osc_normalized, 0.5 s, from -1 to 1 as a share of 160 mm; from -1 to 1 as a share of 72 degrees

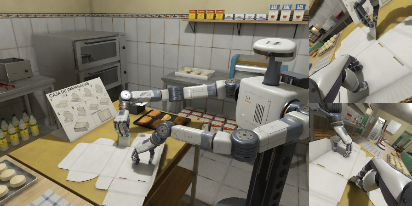R 709 -303 948, -1 32 -95, 59 77 25, 0, tips 15 33 124, 20 46 124, 8 47 124, -12 48 121, -28 49 109. L 680 -114 898, 2 -1 -100, -82 58 -2, 44, tips 14 -17 125, 21 -76 126, 4 -76 126, -13 -77 121, -27 -79 109. Base. Camera 998 719 1568, -38 -84 -38, -91 41 1

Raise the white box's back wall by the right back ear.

[-0.095, 0.154, 0.034, -0.181, -0.096, 0.001, 1.00, 0.006, 0.004, -0.007, 0.000, 0.000, 0.000, 0.000, 0.000, 0.000, 0.000, 0.000, 0.000, 0.000, 0.000, 0.000, 0.000, 0.000, 0.000, 0.000, 0.000, 0.000, 0.34, 0.008, -0.001, 0.004, 0.000, 0.000, 0.000, 0.000, 0.000, 0.000, 0.000, 0.000, 0.000, 0.000, 0.000, 0.000, 0.000, 0.000, 0.000]
